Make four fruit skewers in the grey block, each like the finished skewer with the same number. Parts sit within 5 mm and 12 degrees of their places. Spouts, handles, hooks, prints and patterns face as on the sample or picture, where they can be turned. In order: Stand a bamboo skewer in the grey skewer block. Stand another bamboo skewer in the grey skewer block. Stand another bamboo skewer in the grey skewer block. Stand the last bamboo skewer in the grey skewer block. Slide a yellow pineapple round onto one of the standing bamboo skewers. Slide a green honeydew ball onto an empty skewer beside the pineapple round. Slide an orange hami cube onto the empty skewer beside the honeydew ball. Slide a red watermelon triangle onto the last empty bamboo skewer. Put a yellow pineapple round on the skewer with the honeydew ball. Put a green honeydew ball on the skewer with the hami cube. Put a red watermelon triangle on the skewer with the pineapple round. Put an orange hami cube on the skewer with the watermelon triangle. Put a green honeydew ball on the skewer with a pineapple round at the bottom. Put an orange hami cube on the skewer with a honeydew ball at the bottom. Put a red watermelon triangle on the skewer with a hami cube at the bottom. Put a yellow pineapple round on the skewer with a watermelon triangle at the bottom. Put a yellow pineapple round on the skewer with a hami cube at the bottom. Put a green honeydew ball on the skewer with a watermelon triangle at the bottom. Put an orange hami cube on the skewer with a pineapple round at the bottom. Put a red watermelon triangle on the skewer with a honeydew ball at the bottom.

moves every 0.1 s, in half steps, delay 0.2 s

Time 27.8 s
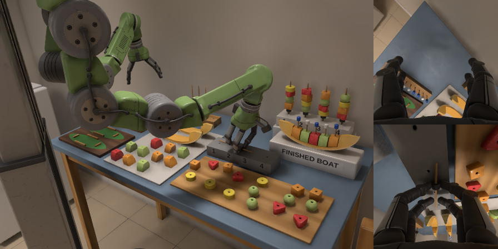C525 R532630479479595523426500433015t518486647i518516647m482511646r482489646e475578431 L441601598508598519599490508126t518574647i518426647m482426647r482574647e410576524

Rt500497500i500503500m500503500r500497500
Rt500494500i500507500m500507500r500493500
Rt500491500i500509500m500508501r500492501
Rt500492500i500509500m500507501r500493501
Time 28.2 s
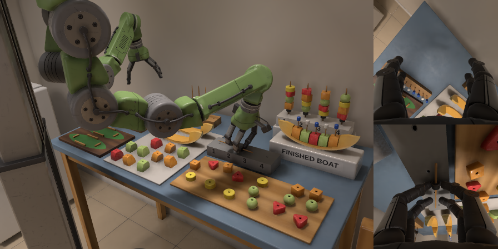C525 R532630479479595523426500433019t518483647i518518646m482514646r482486646e475578431 L441601598508598519599490508126t518574647i518426647m482426647r482574647e411576524

Rt500494500i500507500
Rt500498500
R500492498t500501500i500501500m500502500
R500482498i500498500m500498500r500502500
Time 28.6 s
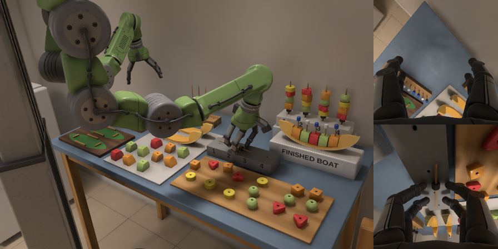C525 R532630479479595523426500433037t518474646i518527646m482522647r482478646e475578431 L441601598508598519599490508126t518574647i518426647m482426647r482574647e410576524

R498466498t500502499i500496499m500497499r500503499
R498456498498500498500
R498458498491500491500t500501500i500497500m500502500r500498500
R498466498481500485500t500501500m500499500r500501500
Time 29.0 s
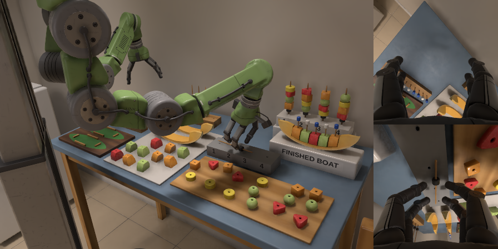C525 R532625479480595523426500433033t518476646i518526646m482520646r482480646e476577431 L441601598508598519599490508126t518574647i518426647m482426647r482574647e410576524

R498478500475500478500
R498486500474502476500t500501500r500501500
R500490498474502476500t500500501i500499501m500503501r500497501
R500492496473500478500
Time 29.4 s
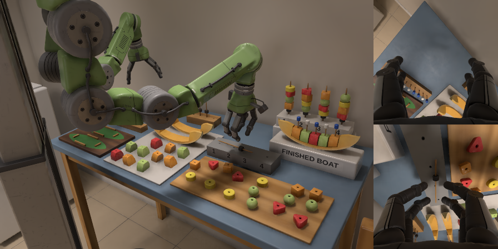C525 R532619478493599509426500433031t518477646i518524646m482520646r482481646e473574433 L441601598508598519599490508126t518574647i518426647m482426647r482574647e410576524

R500494496474500476500
R500496498474502476500
R500496498474502476500m500501500r500499500
R500494496474502476500
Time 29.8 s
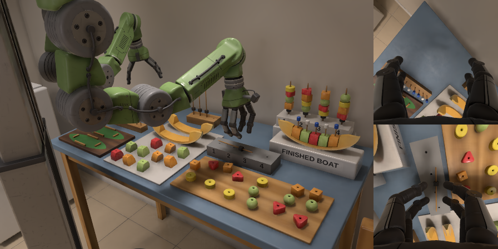C525 R533617477511599488425500434030t518477647i518523647m482522647r482478647e469573436 L441601598508598519599490508126t518574647i518426647m482426647r482574647e411576524

R498496496471502478500
R500496496471500478500
R502496496474500476500
R500498496474502476500
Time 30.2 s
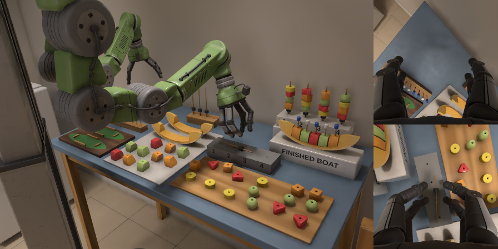C525 R534616476527591468424500435030t518477647i518523647m482523647r482477647e466573440 L441601598508598519599490508126t518574647i518426647m482426647r482574647e411576524

R498500498474502476500
R500498498474500476500
R500500496473500478500
R500500496475502480500
